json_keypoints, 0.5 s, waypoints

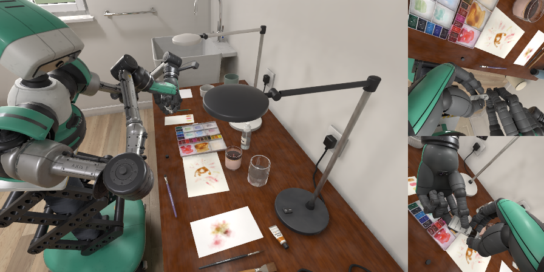R 468 0 221, 11 -5 -99, 95 31 9, 14, tips 15 31 124, 23 62 125, 6 60 125, -10 41 60, -22 40 54. L 463 33 214, -38 -93 -2, -12 2 99, 7, tips 15 -36 125, 24 -58 126, 7 -58 125, -10 -41 60, -22 -40 55. Camera 456 -689 654, 15 76 -64, 98 -21 -3
{"right": {"points": [454.9, 6.0, 340.0, 451.4, -5.4, 219.4, 484.0, 5.4, 222.4], "thumb": [15.1, 31.2, 124.5], "index": [23.3, 61.5, 125.1], "middle": [6.3, 59.9, 125.4], "ring": [-9.6, 40.7, 59.7], "little": [-21.5, 40.4, 53.8]}, "left": {"points": [508.2, 143.9, 216.4, 461.3, 33.1, 227.1, 464.6, 32.4, 200.1], "thumb": [15.3, -35.6, 125.0], "index": [24.2, -57.6, 125.8], "middle": [6.6, -57.9, 125.3], "ring": [-9.7, -41.4, 60.2], "little": [-21.7, -39.9, 54.7]}}

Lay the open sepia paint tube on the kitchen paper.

{"right": {"points": [454.9, 6.1, 340.1, 458.3, -3.0, 220.1, 477.2, 3.2, 221.8], "thumb": [15.6, 38.9, 122.9], "index": [23.6, 59.6, 124.6], "middle": [6.1, 56.3, 123.9], "ring": [-9.7, 40.9, 59.5], "little": [-21.2, 39.9, 54.1]}, "left": {"points": [508.0, 143.6, 216.2, 460.5, 32.9, 232.2, 465.0, 32.0, 194.7], "thumb": [15.2, -30.6, 125.1], "index": [24.3, -63.3, 125.8], "middle": [6.6, -63.5, 125.3], "ring": [-9.7, -41.3, 63.2], "little": [-20.8, -38.9, 57.9]}}
